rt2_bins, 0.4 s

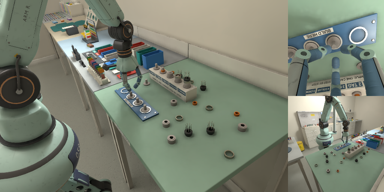R 321 212 61, 0 0 -100, 48 88 0, 23, tips 0 -19 147, 17 10 146, -17 9 146. Base. Camera 259 -559 497, 13 83 -54, 97 -22 -11

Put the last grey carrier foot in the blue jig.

0 156 157 137 129 128 75 214 128 128 128 128 128 128 128 128 128 128 128 128
